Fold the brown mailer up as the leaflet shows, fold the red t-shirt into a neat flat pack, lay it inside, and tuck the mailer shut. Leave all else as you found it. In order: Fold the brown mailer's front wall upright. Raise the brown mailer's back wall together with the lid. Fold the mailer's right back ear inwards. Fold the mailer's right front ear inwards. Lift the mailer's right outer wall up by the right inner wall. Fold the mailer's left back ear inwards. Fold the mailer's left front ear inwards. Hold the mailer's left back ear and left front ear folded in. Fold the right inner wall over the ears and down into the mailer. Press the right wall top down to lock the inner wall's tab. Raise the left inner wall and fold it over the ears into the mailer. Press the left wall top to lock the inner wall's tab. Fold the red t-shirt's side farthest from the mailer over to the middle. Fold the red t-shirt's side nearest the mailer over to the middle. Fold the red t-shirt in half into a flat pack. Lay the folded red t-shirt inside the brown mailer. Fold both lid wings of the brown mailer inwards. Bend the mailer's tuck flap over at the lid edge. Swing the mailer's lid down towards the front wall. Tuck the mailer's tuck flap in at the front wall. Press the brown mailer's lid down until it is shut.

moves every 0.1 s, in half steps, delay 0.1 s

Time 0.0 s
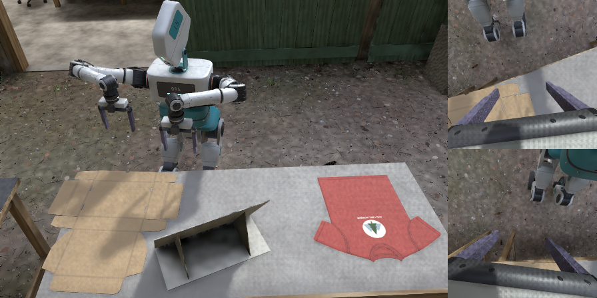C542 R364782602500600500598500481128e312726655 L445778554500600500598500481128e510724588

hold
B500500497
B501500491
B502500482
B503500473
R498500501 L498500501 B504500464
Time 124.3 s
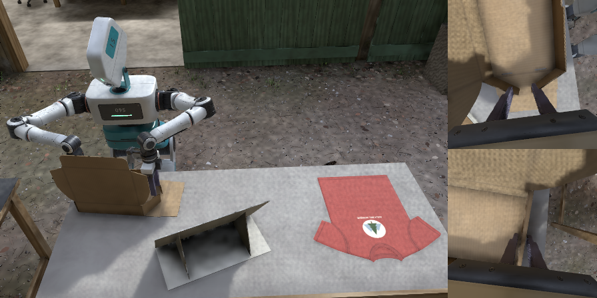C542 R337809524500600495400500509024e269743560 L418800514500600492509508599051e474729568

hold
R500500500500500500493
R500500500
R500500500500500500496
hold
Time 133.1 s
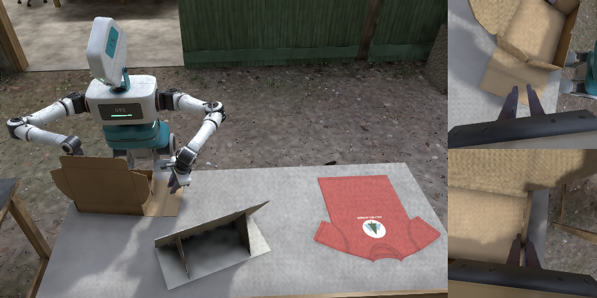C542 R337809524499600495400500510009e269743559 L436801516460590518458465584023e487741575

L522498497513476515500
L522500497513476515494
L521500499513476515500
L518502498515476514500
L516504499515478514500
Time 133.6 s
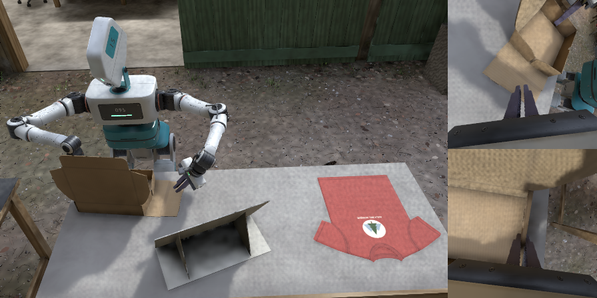C542 R337809524499600495400500510009e269743559 L442801515443580518447448567009e490745577

L516504499513478513500e510508509
L518504498513476513500
L518502496513476513497
L516504497513478515500
L518504496513478515497
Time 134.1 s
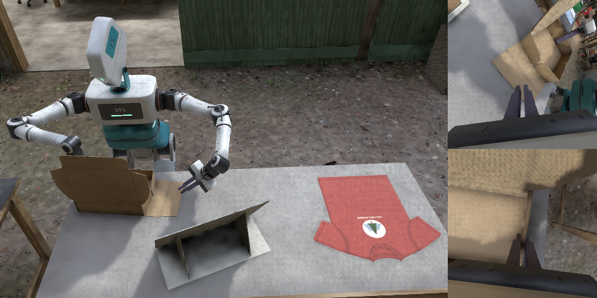C542 R337809524499600495400500510009e269743559 L446802515430570514442433546009e492749580

L518504496513478513500
L516504497513476513497
R500498500501500496500 L512510498513476513500
R498498501499500492500 L504518499513480513500
R497500499498500488500 L499520498513480513500
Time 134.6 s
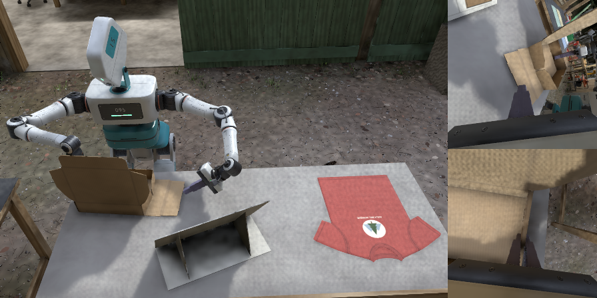C542 R336809524502600495400502510009e268744560 L450805514419559506444421525000e495753584

R497498499497500486500 L499518498510480511500
R498498501497500486500 L499512498506488506500
R500498500498500488500 L500504500
R498500501501500489500
R500500500499500492500
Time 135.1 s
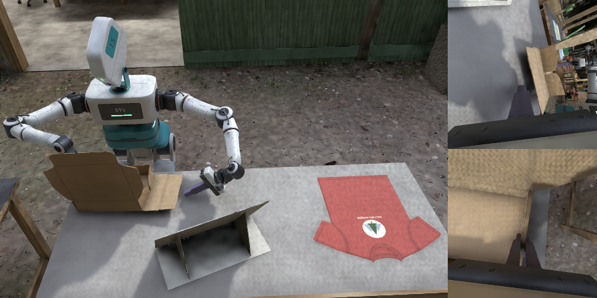C542 R336809524512599494401512509009e262746564 L450807514416554501446417515000e497756586

R500498500498500494500
R500498500
hold
hold
L485498501
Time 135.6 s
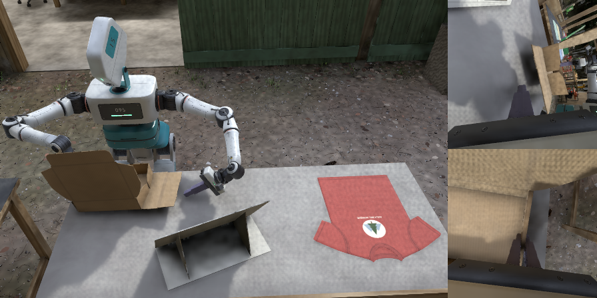C542 R336809524515599493402515509009e260747565 L450807514416554501446417515000e497755586

L472498503
L466498505
L467498503
L469498502
R500498500500500500500 L470496504
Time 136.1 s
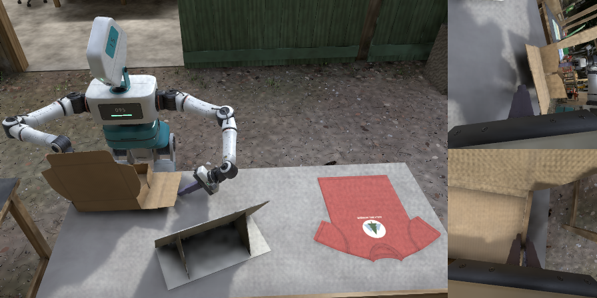C542 R336809524515599493402515509009e260747565 L442807514416555501446417515000e497755587

R502498499501500504500 L476492504
R502500499501500510500 L486490503
R504500499501500515500
R504500499501500515500 L498496501501500502500
R502500499501500515500
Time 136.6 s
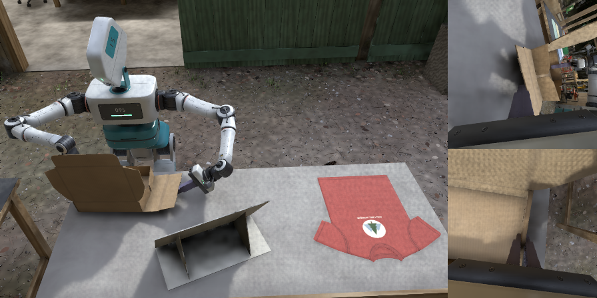C542 R337809524505600494401506509009e266745561 L438805515416554501447417515000e498754588

R500500500501500515500 L497498499
L492486501e499486503
L487474500
L484466501
L484466501497500499518
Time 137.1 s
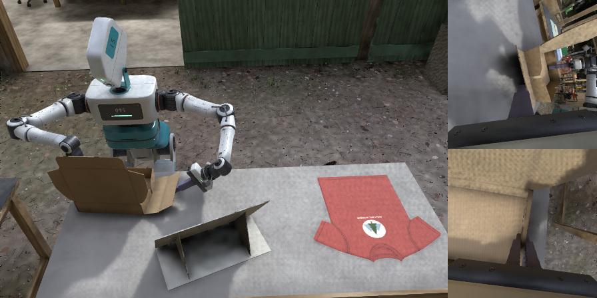C542 R337809524501600495400502510009e268744560 L435800515416554501447417515000e498752588

L485472501497500492500
L487476500500498487535
L487476500499498484500
L487478500499498484539
L481480500498498488500
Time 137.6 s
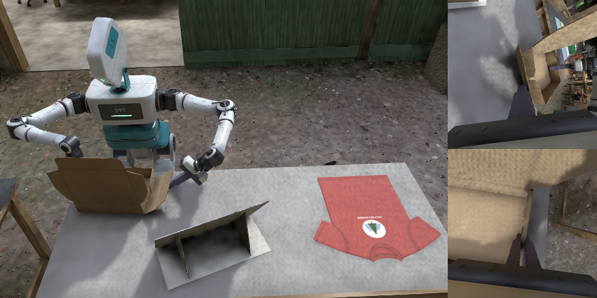C542 R337809524501600495400502510009e268744560 L432794515422563500438423515000e498748589

L475484502498500494540
L472486503499500496540
L471486501499498498528
L482490502
L494498502500500500500
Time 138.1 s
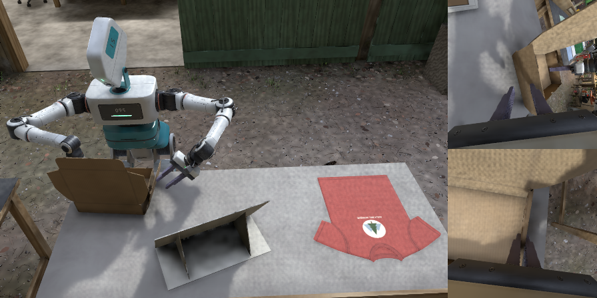C542 R337809524500600495400501509009e269744560 L425790515426568498433427515042e497744588

hold
L500500500
R500500500 L498498501500500500505
R500500500499500504500 L487496500499500498500
R500500500500500506500 L477494501501500496505
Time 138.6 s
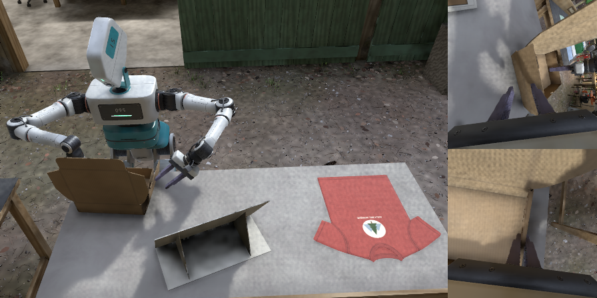C542 R337809524500600495400500509009e269744560 L424790515427568498432428515047e497744588

R500502500502500506500 L472492503500500494500
R502502499501500504500 L470494504500500494504
R500500500 L472498503498500494500
L473502503498500494503
L473504503500498494500
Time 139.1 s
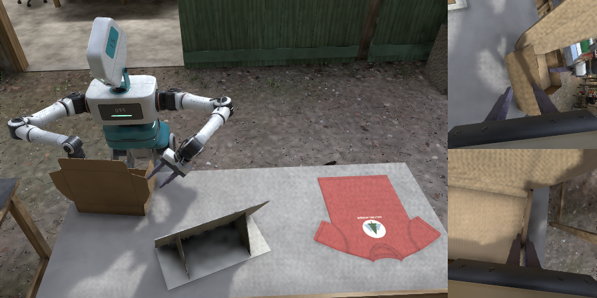C542 R337809524497600495400498509009e270743559 L416789516431573497428432516059e495741586

L473504503500498494500
L475506502500500494500
L473508503500500494503
L473508503500498494500e488482489
L473506503497500492500
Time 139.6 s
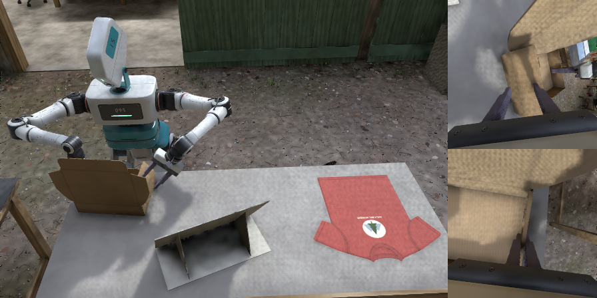C542 R336809524498600495400498509009e270743559 L410791517436577497424437515061e493739583

L470504504497500492500
L470504504499498492504
R503500501500500500500 L477508501499498492500
L485516501499500492503
L492520501499500492500
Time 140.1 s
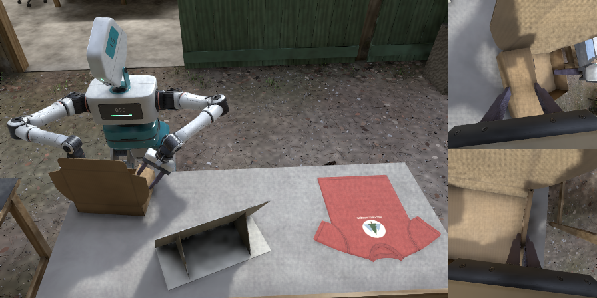C542 R336809524498600495400498510009e270743559 L403793517443582495419444515068e489734579

L494522502499498492500
L496522501498498488500
L498524501500498487500
L498518501
L498512501501500497500
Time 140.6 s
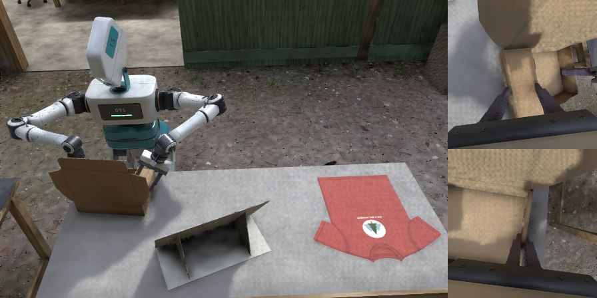C542 R337809524498600495400498510009e270743559 L403797517450586493414451514068e486732577

hold
hold
hold
L498512501500500494500
R500498500501500497500 L498520501498498488495
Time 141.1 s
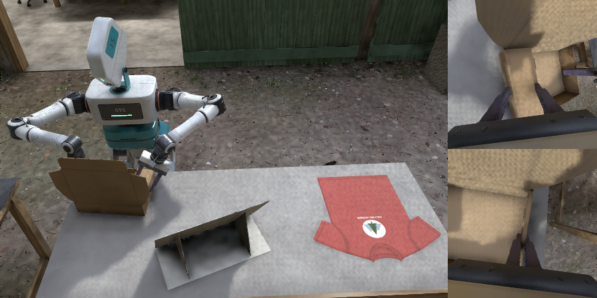C542 R337809524498600495400498510009e270743559 L402798517453588493412454514068e485731577

L498518501498498482500
L501512502498498475493
L501506502497496473500
R502500499499500498500 L499504503497496473497
L501506502498498475500
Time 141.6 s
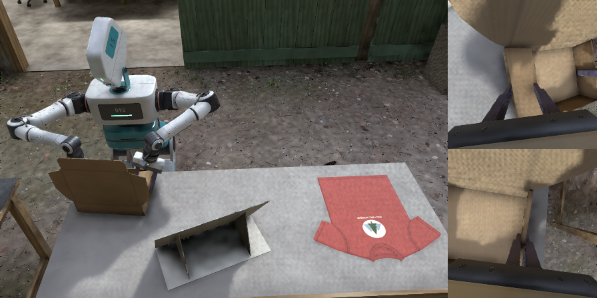C542 R336809524499600495400499509009e269744559 L403801518473596490404474512059e477723573

L500506500499498477497
L502508499497496478500e458470487
R504498499 L500508500497496478496e456470489
L503510501497498480500
L501510502499498484496
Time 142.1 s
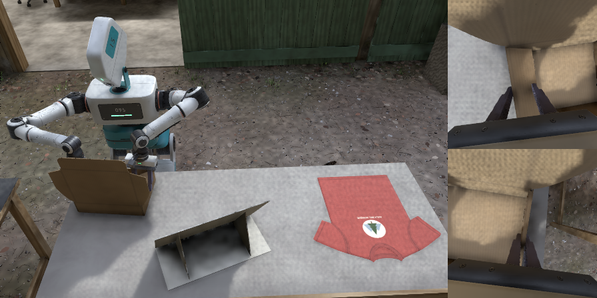C542 R336809524499600495400499509009e269744559 L403802518494599487401496510052e465716569

L503514501501498489500
L503518501500500494496
L503522501501500497500
L501522502502500499494
L503522501
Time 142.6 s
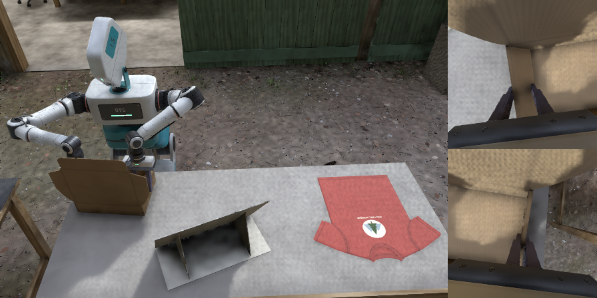C542 R336809524499600495400499509009e269744559 L405805518501599487400503509041e462716568

L503522501501500502493
L503522501
L501522502501500502494
L503520501
L501518502
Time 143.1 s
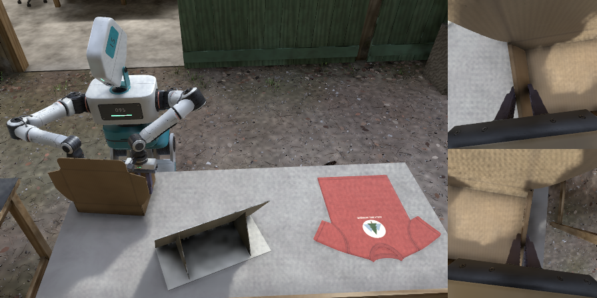C542 R336809524499600495400499510009e269744559 L406808517500599487400501509031e464717567

L501514502
hold
hold
hold
hold
R500500500500500500500 L500500500
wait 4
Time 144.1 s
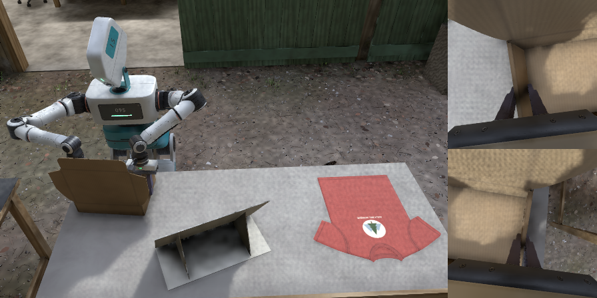C542 R336809524499600495400499509009e269744559 L406809517500599487400501509030e464718567

L498506501506500500503
L496512501511500501500
L496514501
L498514501
L498512501502502499497
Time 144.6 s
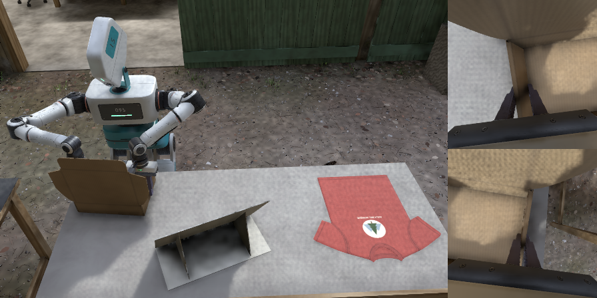C542 R336809524499600495400499510009e269744559 L405811518499600492400500509034e463720566

hold
L500504500500500500500
L500504500500500500493
hold
hold
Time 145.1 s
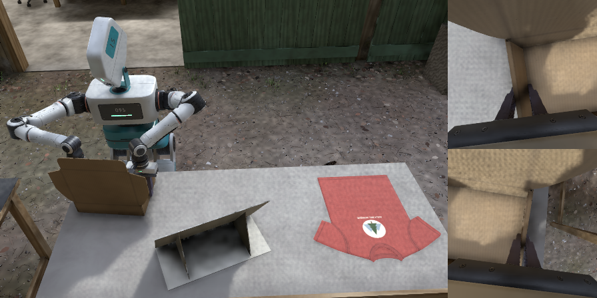C542 R336809524499600495400499510009e269744559 L406811517499600493400500509030e463720565

L498504501500500500491
L500504500
L502502499499500498490
L503502501
L503502501499500496490
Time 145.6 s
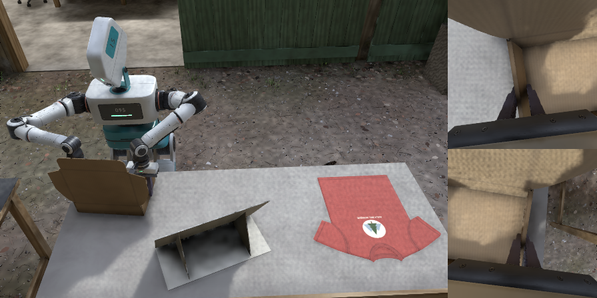C542 R336810524499600495400499510009e269744559 L406811517498600493400498509024e464720566

L504502501
L504502501501500496490
L506502500501500496490
L506502500499500496491
L506502500499502496492
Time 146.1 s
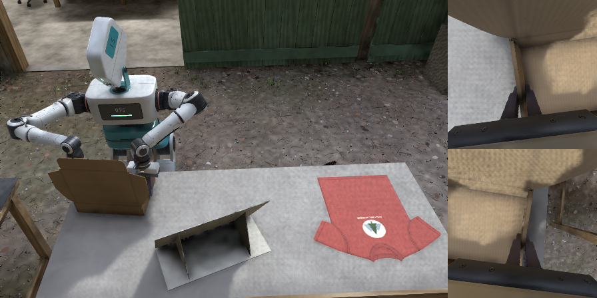C542 R336809524498600495400499509009e269744559 L408811517498600493400499509013e465720566

L504502499499500496494
L504502499499500498495
hold
hold
hold
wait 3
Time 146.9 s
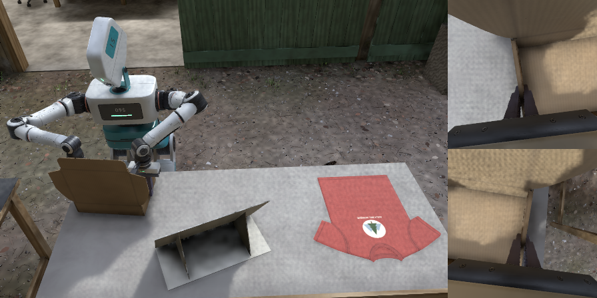C542 R336809524499600495400499510009e269744559 L408811517499600493400500509009e465720566

L500506500500500500507
L500508500
L500510500
L500512500
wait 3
L500510500500500500510
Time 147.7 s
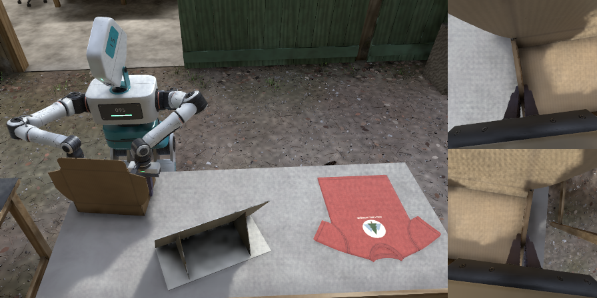C542 R336809524499600495400499510009e269744559 L408811517499600493400500509009e465720566

L500510500500500500505
hold
hold
hold
hold
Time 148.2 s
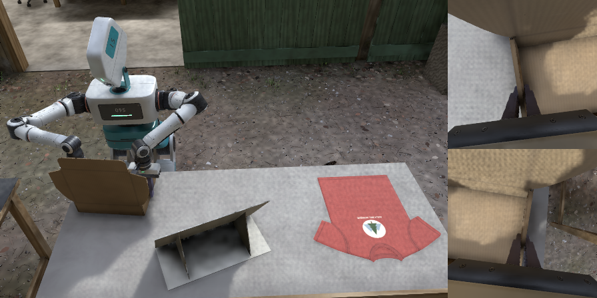C542 R336809524499600495400500509009e269744559 L408812517499600493400500509014e465721566

L500500500500500500506
hold
hold
hold
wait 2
L500498500500500500504
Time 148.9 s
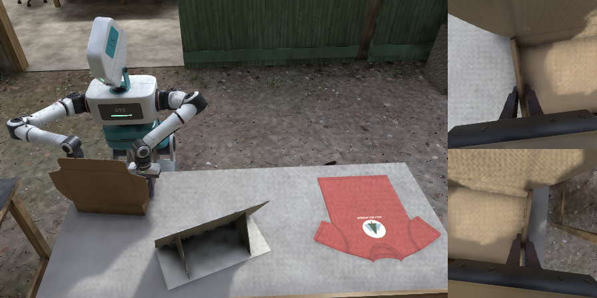C542 R336809524499600495400500509009e269744559 L408812517499600493400500509020e465721566

hold
L500498500
L502498499
hold
hold
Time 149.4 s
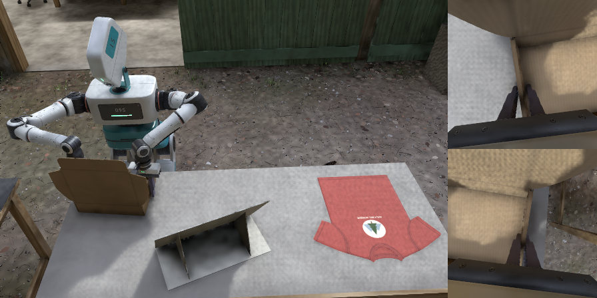C542 R336809524499600495400500509009e269744559 L409812517499600493400500509024e465721566

hold
L498480501
L498458501502500499500
L500450500
L500452500
L500452500502500499500
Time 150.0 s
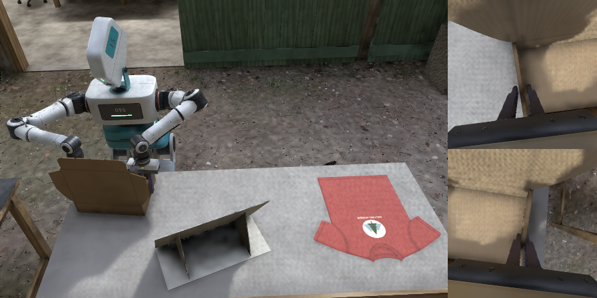C542 R336809524499600495400499509009e269744559 L408805517499600493400500509024e465718568

L499456498502500499493
L499464498
L499474498
L500488500500500500493
L500498500500500500495
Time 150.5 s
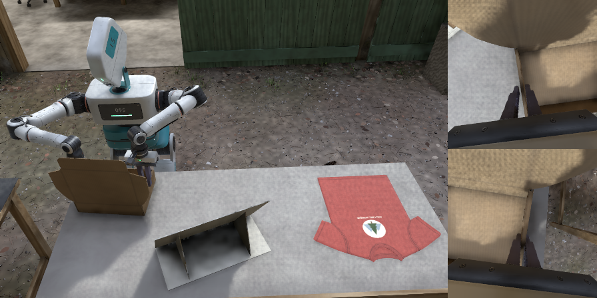C542 R336809524499600495400499509009e269744559 L408794517499600494400500509017e465715570

hold
L500500500500500500496
L500500500
L500500500500500500497
hold
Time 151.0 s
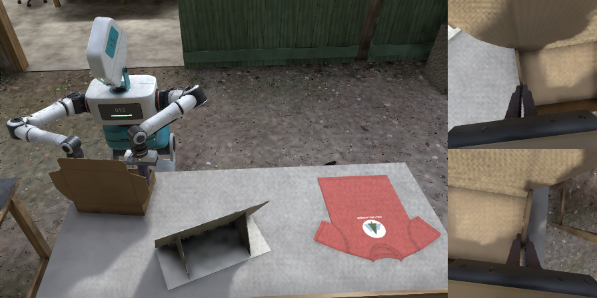C542 R336809524499600495400499509009e269744559 L408793517499600494400500509000e465715570

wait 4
L500502500
L500510500e496496499
L500518500
L500516500
L502514499
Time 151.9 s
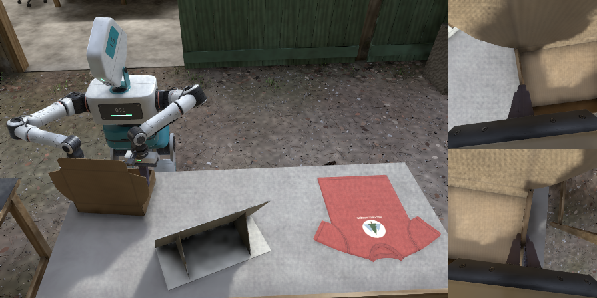C542 R336809524499600495400499509009e269744559 L408795517499600494400500509000e464715569

L502514499
L502518499
hold
hold
hold
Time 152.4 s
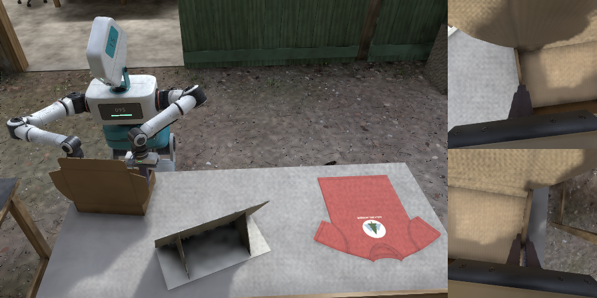C542 R336809524499600495400500510009e269744559 L408796517499600494400499509000e465715569

R500500500500500500521 L502502499
L503488501501500497510
L505464509
L508448518498500501516
L510456524498498501500
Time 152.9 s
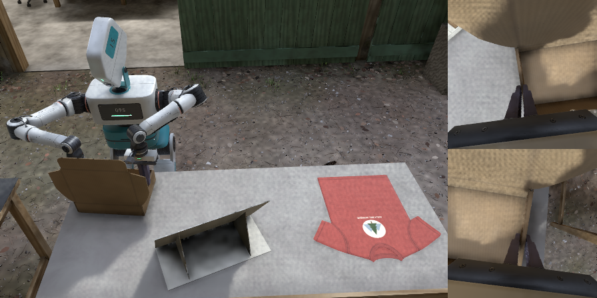C542 R336809524499600495400500510030e269744560 L409789519500600494400500509016e466713572

R502496499 L511470526500496500506
R501478502 L511474528500496500500
R501454504500500500503 L511474528498496501506
R499444504 L511474528498494501500
R499444504 L510476528500494500505
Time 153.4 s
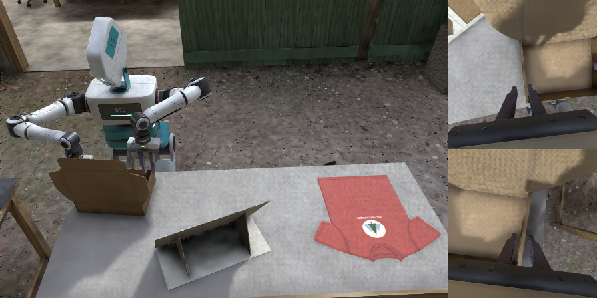C542 R336801525499600495400500509033e269740560 L412782527499600492400500505028e471709579

R502446506 L510476528500496500500
R503446508500500500503 L511476528500496500506
R506450523500496500500 L511476528500496500500
R509456539500494500500 L511476526499496498506e509486527
R511458547500494500500 L511476528497494499500
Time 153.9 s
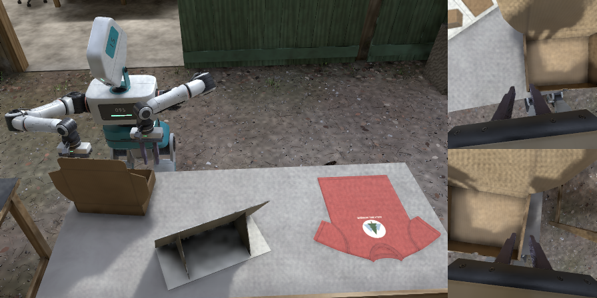C542 R337788529500600494400500508036e270735561 L415776533500600492400500502045e475708584

R510458547500494500503 L511476526
R511458547502492499500 L506486517500498500500
R511458547503492501500
R511458547501494502500
R511460545500494500500e503462516
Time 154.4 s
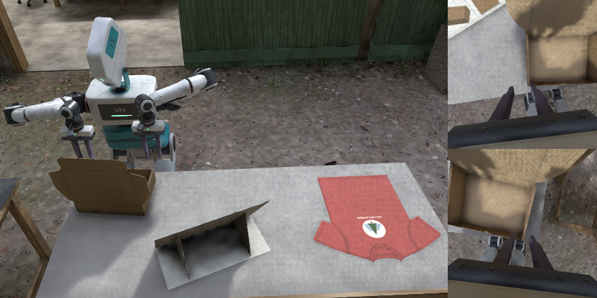C542 R341775543499600494400499501039e271727564 L417772538500600491400500499045e477706589

R507476527e501470515
hold
hold
R500500500
hold
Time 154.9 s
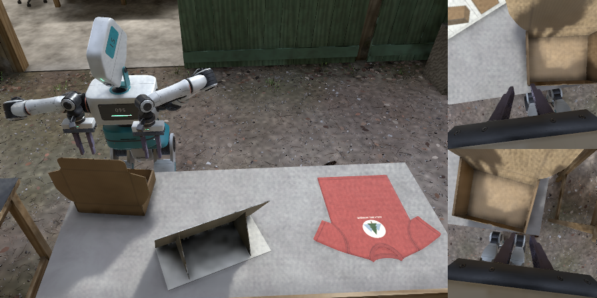C542 R342772546500600494400500499039e271723566 L417772538500600491400500499045e477706589

B500500504
B499500510
B498500517
B497500524
L502500499 B496500531
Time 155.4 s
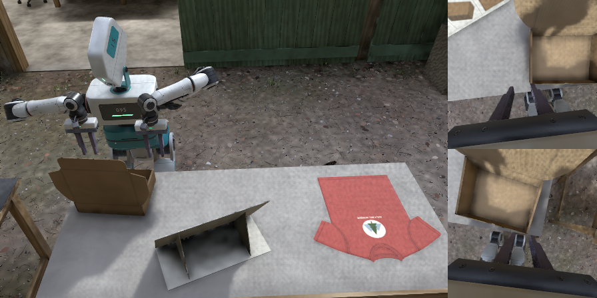C542 R346772546500600495400500494039e274723561 L421772541501600491400500494045e479706595

B495500537
R502500499 B495500544
L501500502 B494500550
B493499555
R501500502500498500500 B493499560
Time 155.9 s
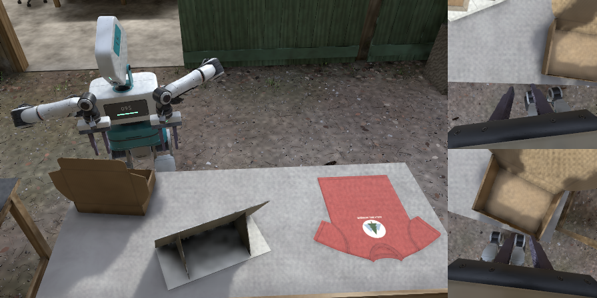C542 R363772546501600495403500476039e289723549 L438772555502600491403500476045e485706618

B493499564
B492500569
B491500573
L501498502 B491500576
B491499578
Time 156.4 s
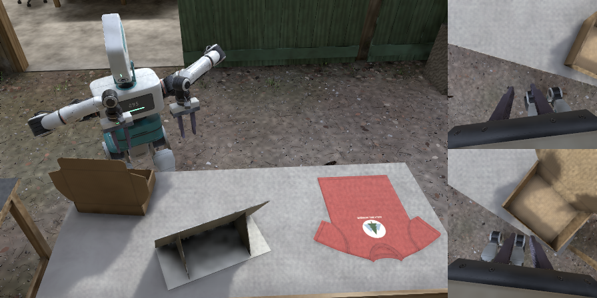C542 R387772552502600495413500450039e316724535 L457772581505600492413500451045e485706654

L500500500 B490499579
B490499581
B490499582
B491499582
R500500500 L500500500 B491499582
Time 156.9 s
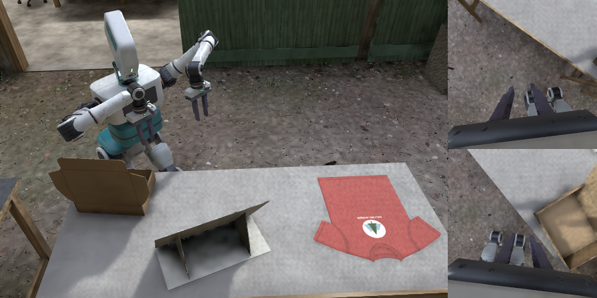C542 R409772565504600496430500428039e342724529 L468772612507600493430500429045e477706687

B490500581
B490500579
B491499576
B492499573
B492499570
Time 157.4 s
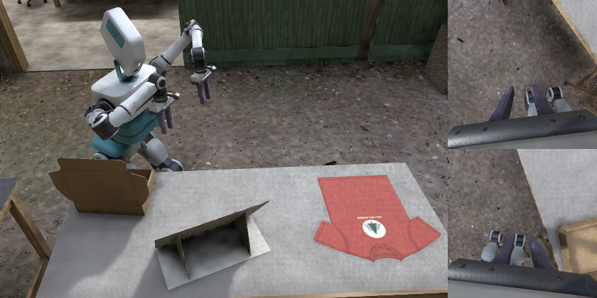C542 R430772588505600498458500409039e382723532 L470772651508600496457500410045e451706728

B492500566
B492500562
B493500557
B494499551
B495499545
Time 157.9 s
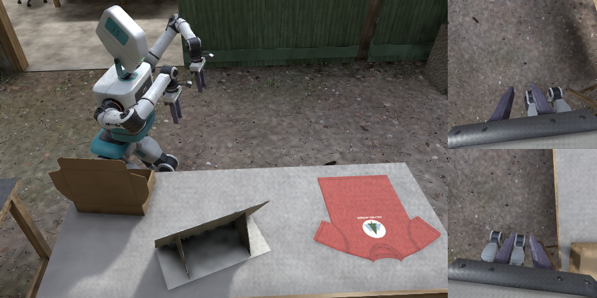C542 R439772605505600499478500402039e402723540 L465772676509600498478500403045e432706745

R499500498 L499500498 B496500540
B496500533
B497500526
L501500497 B498500519
B498500513
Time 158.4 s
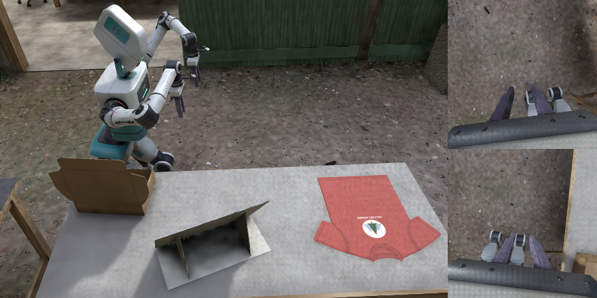C542 R442772617505600499492500400039e416724548 L459772691509600499491500400045e414706756

R499500498500502500500
R499500498 B502500501
B506500500
B510500500
B514500500
